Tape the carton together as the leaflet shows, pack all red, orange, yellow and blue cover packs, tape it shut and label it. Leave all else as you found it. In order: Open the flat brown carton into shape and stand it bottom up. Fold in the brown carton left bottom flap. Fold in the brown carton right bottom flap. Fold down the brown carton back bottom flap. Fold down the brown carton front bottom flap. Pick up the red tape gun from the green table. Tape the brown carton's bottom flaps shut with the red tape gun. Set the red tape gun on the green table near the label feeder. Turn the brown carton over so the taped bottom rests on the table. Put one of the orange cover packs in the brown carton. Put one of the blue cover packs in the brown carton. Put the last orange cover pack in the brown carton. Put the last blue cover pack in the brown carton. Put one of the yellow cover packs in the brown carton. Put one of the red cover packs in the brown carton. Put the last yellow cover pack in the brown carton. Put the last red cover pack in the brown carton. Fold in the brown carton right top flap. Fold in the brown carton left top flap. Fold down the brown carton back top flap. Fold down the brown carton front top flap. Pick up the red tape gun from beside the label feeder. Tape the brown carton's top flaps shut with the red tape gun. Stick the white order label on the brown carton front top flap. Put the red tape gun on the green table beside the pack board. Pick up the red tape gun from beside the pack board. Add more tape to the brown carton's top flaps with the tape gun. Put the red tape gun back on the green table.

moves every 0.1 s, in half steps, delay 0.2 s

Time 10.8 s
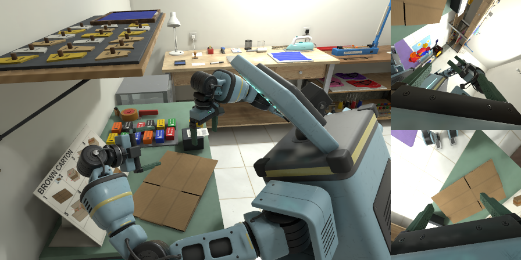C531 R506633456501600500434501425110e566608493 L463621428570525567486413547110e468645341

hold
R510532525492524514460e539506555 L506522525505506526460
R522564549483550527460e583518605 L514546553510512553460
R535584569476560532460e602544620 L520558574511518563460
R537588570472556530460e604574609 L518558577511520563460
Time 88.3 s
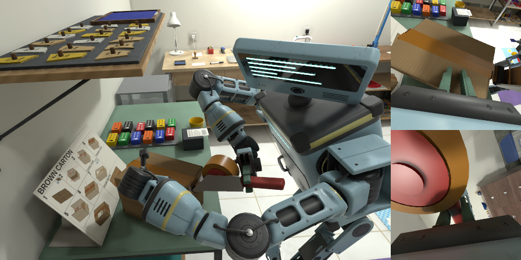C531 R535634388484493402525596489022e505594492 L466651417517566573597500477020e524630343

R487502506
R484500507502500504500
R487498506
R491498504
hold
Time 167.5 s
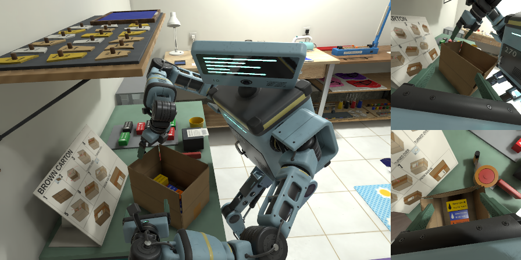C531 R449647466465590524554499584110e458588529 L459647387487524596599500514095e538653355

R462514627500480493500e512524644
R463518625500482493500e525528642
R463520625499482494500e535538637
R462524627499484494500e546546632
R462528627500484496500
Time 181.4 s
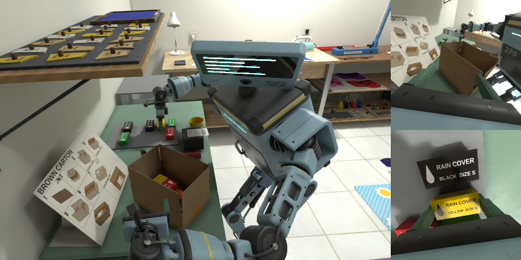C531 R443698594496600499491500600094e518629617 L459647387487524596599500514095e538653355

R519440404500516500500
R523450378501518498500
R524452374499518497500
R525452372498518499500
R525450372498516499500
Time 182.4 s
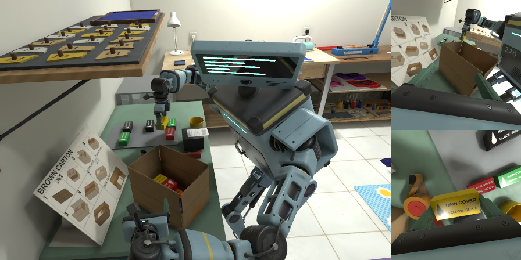C531 R454665539495600501518500598094e489618605 L459647387487524596599500514095e538653355

R526454370498516499500e410436402
R526454370498516499500
R526456370498516499500
R524460369500516500500
R525464368500516500500e454446366
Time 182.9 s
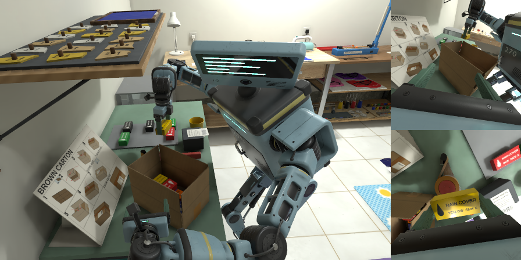C531 R461652505495600502532500595094e465601578 L459647387487524596599500514095e538653355

R526468370498516499500e470450369
R527474369498516499500e481458366
R526482366500518500500e490468364
R525492368499518502500e501478365
R524506367497518501500e509490367
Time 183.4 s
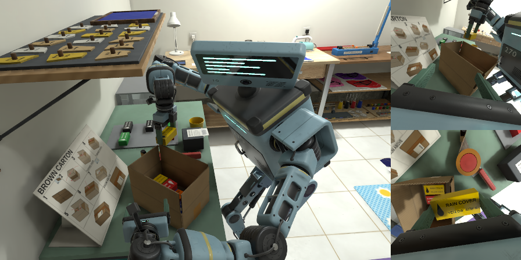C531 R468643469496600503546499589094e458589540 L459646387487524596599500514095e538653355

R523524375498518499500e515502377
R517562407500516500500e509524402
R508598446499510502500
R499624478
R498632496
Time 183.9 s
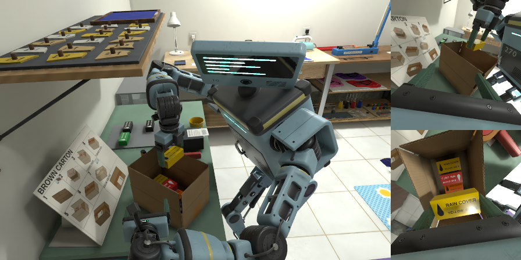C531 R474652439496600504560499580094e460592511 L459647387487524596599500514095e538653355

R499634502
R499622502
R499590502
R499556502
R499526502
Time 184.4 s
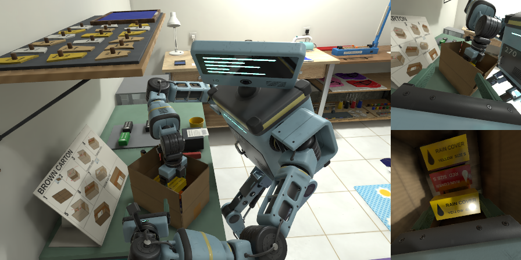C531 R474685438496600503560500580094e457609507 L459647387487524596599500514095e538653355

hold
hold
hold
hold
R500498500500500500512
hold
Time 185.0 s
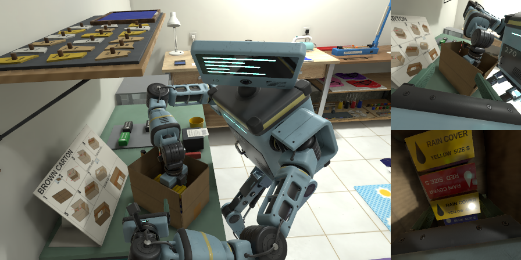C531 R474690438496600503560500580094e456611507 L459647387487524596599500514095e538653355

hold
hold
R500492500
R500448500e503466507
R500398500e508438514
R500372500
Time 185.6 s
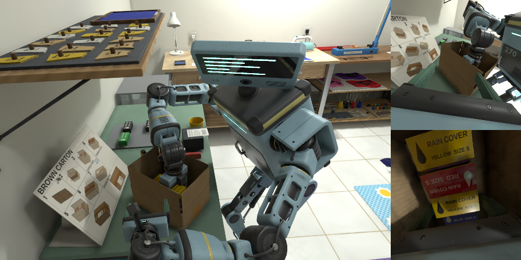C531 R474688438496600503560500580106e457608507 L459647387487524596599500514095e538653355

R502370501
R501374503
R500378512501498498496
R497406547501492498500
R493440587499484497496
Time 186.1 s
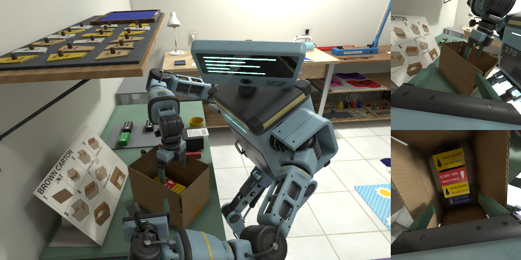C531 R474655438496600503560500580106e460591513 L459647387487524596599500514095e538653355

R488470615499482494500
R486492625500480496496
R486510625500482496500e497518627
R488522626500482496496e505526632
R487530628500482496500
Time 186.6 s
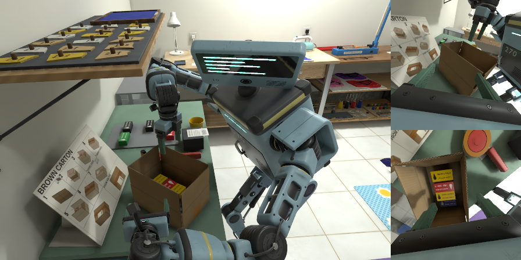C531 R471643464499600502548499588094e457590542 L459647388487524596599500514095e538653355

R486536625500484496496
R487544624500486496500
R488546619501486498496
R488548619501484498500
R489550618499484497496e573554611
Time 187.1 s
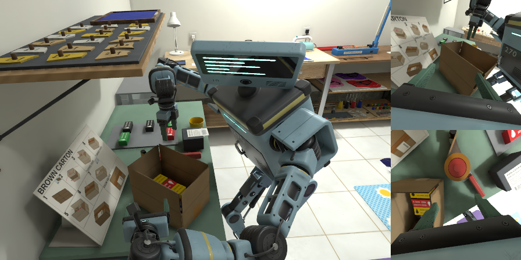C531 R468652497502600501534498594082e465603577 L459647387487524596599500514095e538653355

R488552619499486497500e586552605
R488552619499486497496e594554595
R487550616499484497500
R487552616499484497496
R487552616499482497500
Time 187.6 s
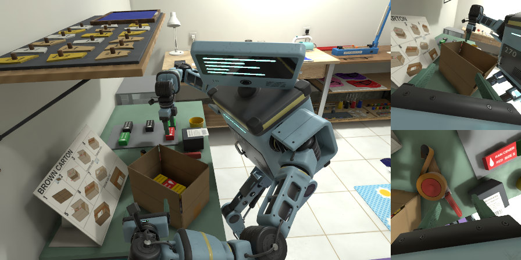C531 R464666529505600500520499598074e488618604 L459646387487524596599501514095e538653355

R489550618499482497496
R488546619499480497500e592532531
R490540611499480497496
R494526571
R497508524500496500496
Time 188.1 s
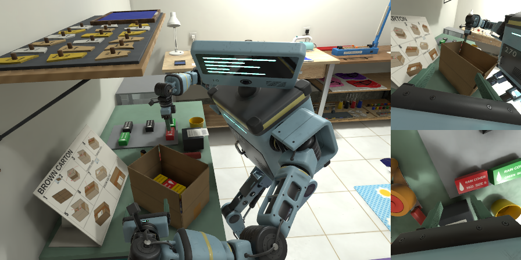C531 R461679561508600499504500600062e513627616 L459646387487524596599500514095e538653355

R497500501502498501500
R499498497502498501496
hold
R500500500500500500496
R498500499
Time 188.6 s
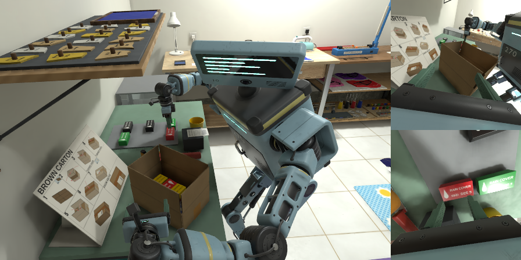C531 R461681567509600500499500600054e515627616 L459647387487524596599500514095e538653355

R498506499500500500496
R498534503
R498564508500498500500
R499560506
R499538502
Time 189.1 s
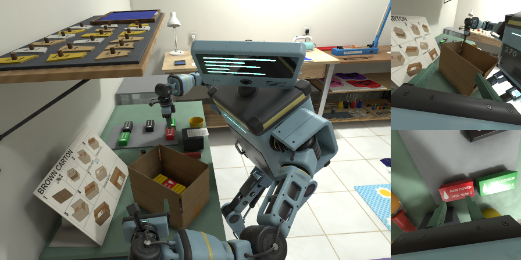C531 R460686567509600500499500600046e515627616 L459647387487524596599500514095e538653355

R498516492
R501512484
R500512477
R502510478499500497540
R502504482498500499540
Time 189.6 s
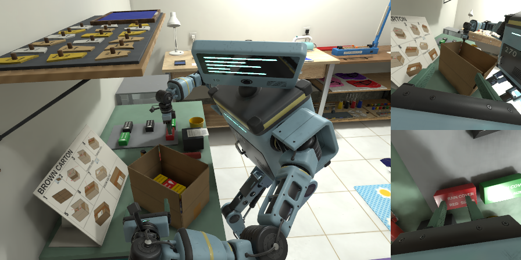C531 R460692566508600501499499600045e513626616 L460646387487524596599501514095e538653355

R502496492498500499540
R501488503498500499540
R499480502498500499529
R500478500
R501480498
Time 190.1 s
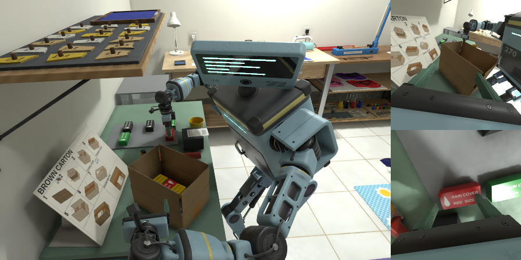C531 R460690563509600500498500600103e511626615 L459647387487524596599500514095e538653355

R500488500
hold
hold
hold
R499522509e506506501
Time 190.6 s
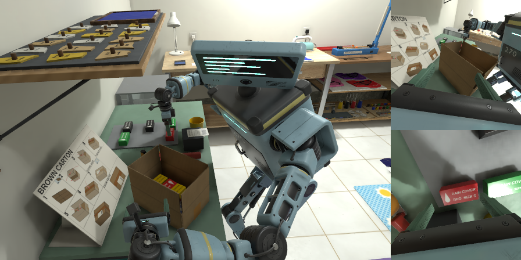C531 R460687563509600500499500600110e512626615 L459647387487524596599500514095e538653355

R497544517e506506501
R499552513e501508498
R500548504e494500499
R500530500e494496499
R500510500e498500499
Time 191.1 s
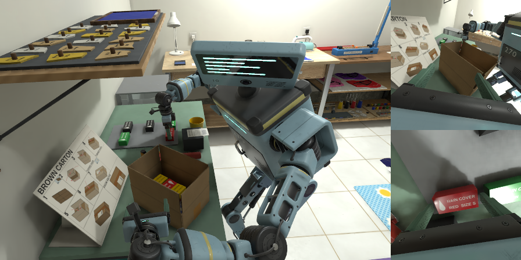C531 R460697566509600500498500600110e512627615 L459646387487524596599500514095e538653355

hold
R500500500500502500496
hold
R500500500500500500496
hold
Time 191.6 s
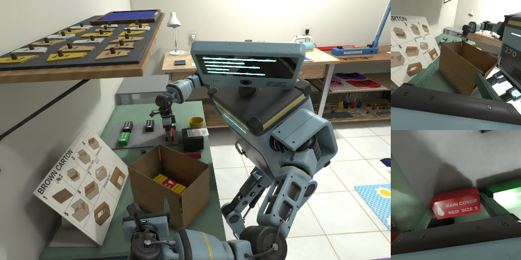C531 R460698566509600500499500600106e511627615 L459647387487524596599500514095e538653355

R500500500500500500496
hold
R500500500500500500496
hold
R500500500500500500496
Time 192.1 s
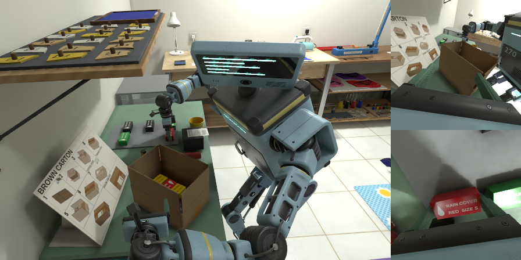C531 R460698566509600500499500600095e511627615 L459647387487524596599500514095e538653355

hold
R500500500500500500496
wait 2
R499454497
R502410489500502500500
R508396465500506500500
R511404436500510500500
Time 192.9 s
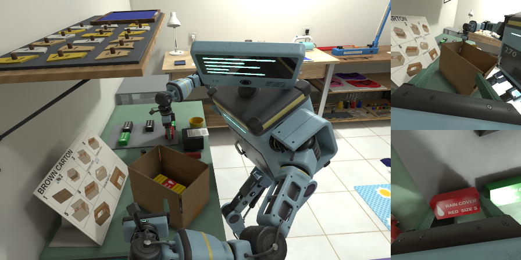C531 R460689565509600500500500600094e513627616 L459647387487524596599500514095e538653355

R513408414500514500500
R518416403501514498500
R519422397499514497500
R520428395498516499500
R521432390498516499500e409448442 Le502500501
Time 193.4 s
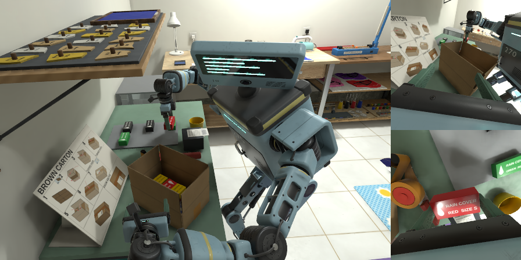C531 R464665543508600499511500599094e497621610 L459647387487524596599500514095e538653355

R520438388500514500500e409436430
R519442385500514500500
R521448382498516499500
R522454380498516499500
R522460380498514499500e439438389
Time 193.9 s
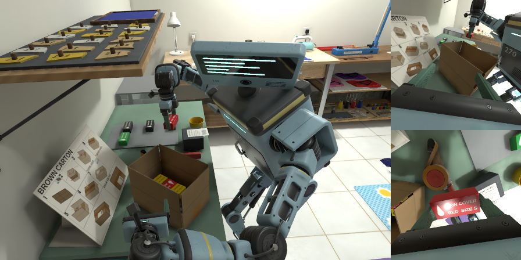C531 R469649513508600498525500597094e473605589 L459647387487524596599500514095e538653355

R521464379498514499500e451440385
R521468374498516499500e460446379
R522478373498516499500e469454375
R521484374498516499500
R521490374500516500500
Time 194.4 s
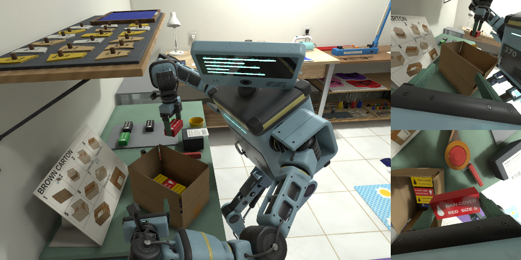C531 R475640479508600497539499592094e460590557 L459646387487524596599500514095e538653355

R521498374499516502500
R522510373497518501500
R520520376498518499500
R518536379498518499500
R515554392497518501500
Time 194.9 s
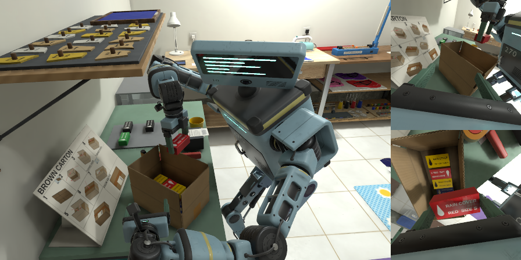C531 R482640446508600496553499585094e460586523 L459647387487524596599500514095e538653355

R510584431497512501500e507530431
R502610471499506502500
R497626493
R494628501
R497624501
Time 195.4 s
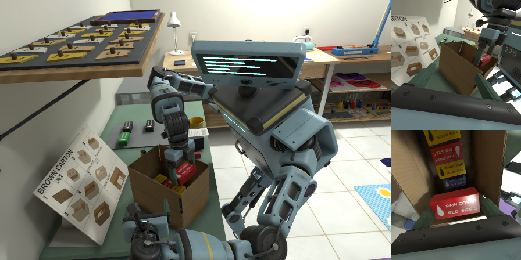C531 R485664429507600495561500580094e461595505 L459647387487524596599500514095e538653355

R497612501
R497582501
R499552502
R500522500
R500508500
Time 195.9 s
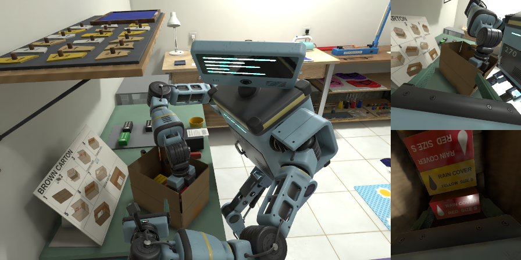C531 R484689430507600495560500580094e459608502 L459647387487524596599500514095e538653355

hold
hold
R500498500500500500512
hold
hold
hold
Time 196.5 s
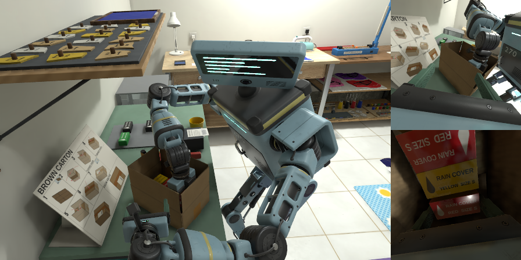C531 R484690430507600495560500580100e459609502 L459647387487524596599500514095e538653355

R500492500
R500446500
R500394500
R502370501
R502368501e513432520
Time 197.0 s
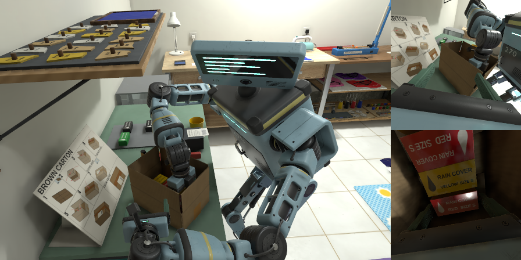C531 R484682429507600495560500580106e459603504 L459647387487524596599500514095e538653355

R500368500e518432516
R500378500e518442516
R502422501e513466506
R502474501e503492502
hold
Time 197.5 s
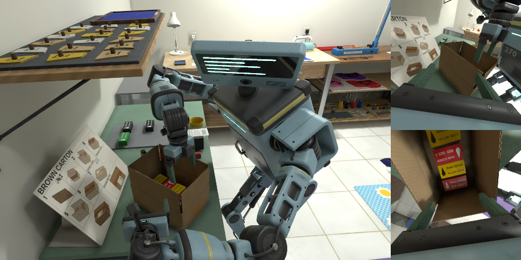C531 R484648430507600494560501580106e463588508 L459647387487524596599500514095e538653355

hold
hold
hold
Re491520499
Re485536498
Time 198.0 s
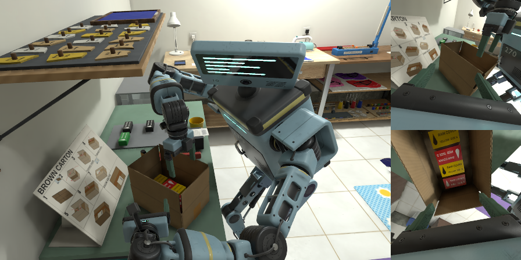C531 R485647430507600495560500580106e463588508 L459647387487524596599500514095e538653355

Re483548494
Re483554494
Re488544493
hold
hold
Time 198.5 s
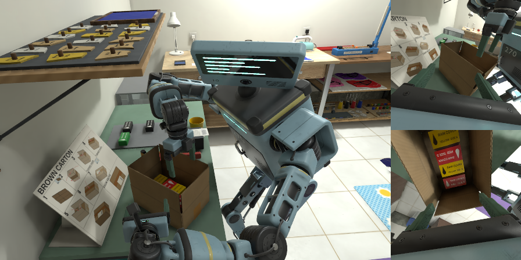C531 R484647430507600495561500580106e459599506 L459647387487524596599500514095e538653355

hold
hold
L500500500
R500490500e502494501 L500490500e499490502
R500472500e503478502 L500470500e500472504
R500454500499500502500e508462502 L500452500499500502500e499454506
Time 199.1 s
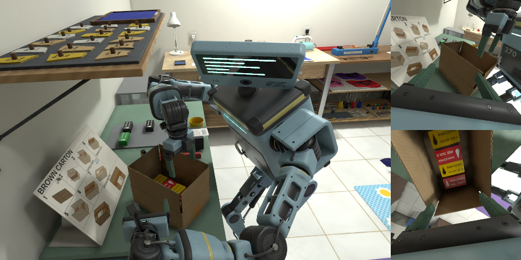C531 R485647430507600495561500580106e459599506 L459646387487524596599500514095e538653355

R500448500e510454504 L502446501e498448508
R500450500e511454505 L502448501e498448511
R500458500e511458505 L500458500e500448512
R500470500e510464504 L498472499e501450514
R498490499501500498500e506482501 L498494499501500498500e501466514
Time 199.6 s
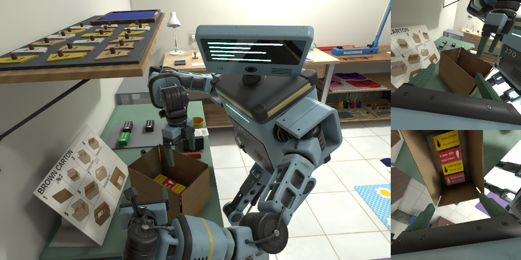C531 R485633430506600494560501580106e462588507 L460632387487525596599501514095e538639357

R498504499 L499508502
hold
L500500500
hold
hold
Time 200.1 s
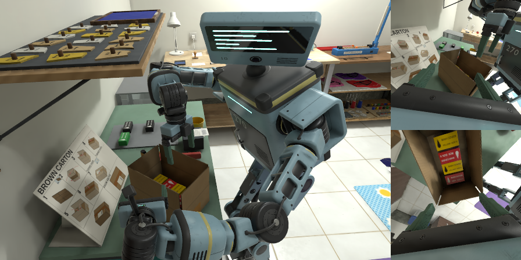C531 R484633430507600495560500580106e463586507 L459632387487524596599500514095e538635359

B500502498
B499506493
B498511486
B497516480
B496522475
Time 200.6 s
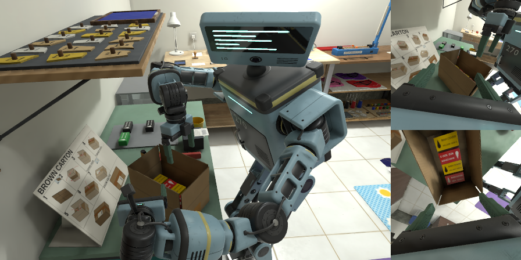C531 R484633430507600494562500578106e464586507 L458632388489524596599500512095e536635358

B495526469
B494529464
B494532461
B494535459
B494536457
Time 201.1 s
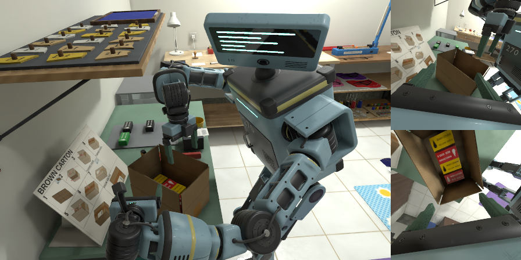C531 R486632428506600494571500570106e476586508 L456632390500524597600500500095e529635351

B494537455
B494538454
B494537455
B494535458
B494533460
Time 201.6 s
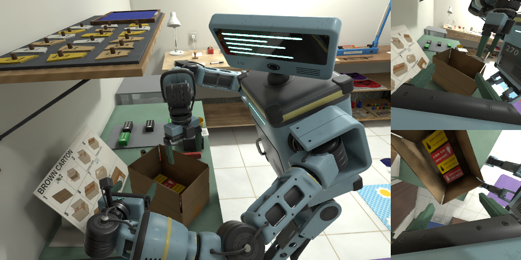C531 R488632426505600493582500558106e491586506 L452632393516524596599500483095e518635342

B495530464
B496526468
B496522473
B497517479
R501500503 B498512485
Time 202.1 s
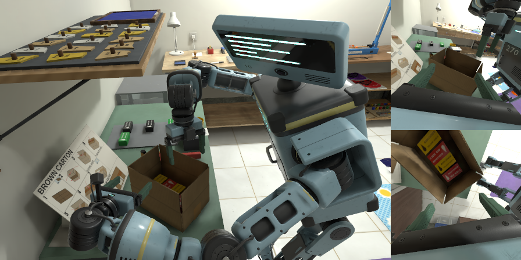C531 R489633424504600492588500547106e503586503 L449632396529524593595500470095e508635337

B499507492
hold
hold
hold
hold
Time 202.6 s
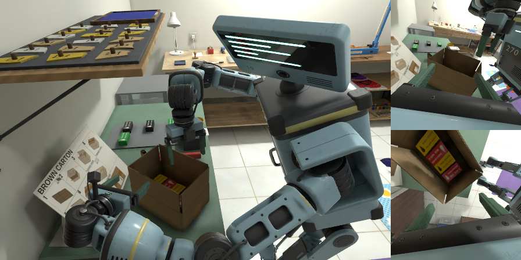C531 R490633423504600492590500544106e505586503 L448632397531524592595500468095e505635336

hold
R477512533498486499460 L515514526477506514515
R454524568498472496460 L530526551452512529500
R444530587496468495460 L538530568441516534500
R446528584495470497460 L540532569441518532500
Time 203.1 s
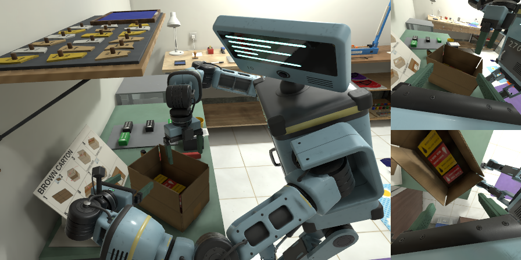C531 R485635430506599492585499553088e505589508 L451634402532542585593504463110e505633336

R445528581497472498460 L540532569441520532500
R446528580497472498465 L538530564442520530500
R446528580495470497500 L536528560442520530500
R450526577495468497500 L530522551444520526500e472442558
R468516548497480498500 L517510529466514514500e482452536
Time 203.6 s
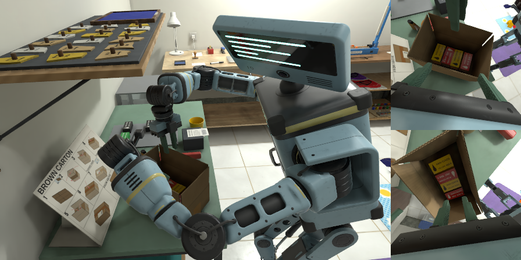C531 R470643452512599490567500574024e507597521 L461643420524587543583504445110e498624346

R488506516500492500500 L506502509488506504500
R499500497 L500502496500500500500
hold
hold
hold
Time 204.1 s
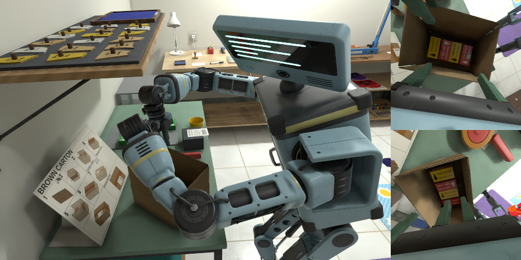C531 R466645458514598490560500580024e507599523 L463644423521594527580500440110e496618351

L501500503
R499498502 L501500503
L501500503
hold
hold
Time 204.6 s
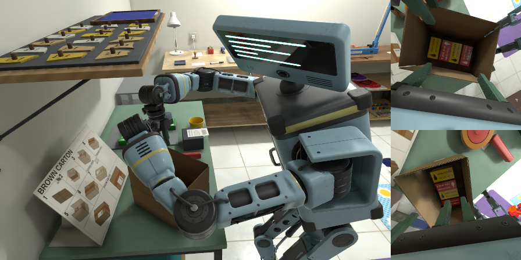C531 R466645458514599490560500580024e508598523 L464644424521594527580500440110e496618351

hold
R506512501 L501510503
R511530505 L503526507
R509560505 L503558507500502500500
R504580505 L498578499
R514568516 L487566483
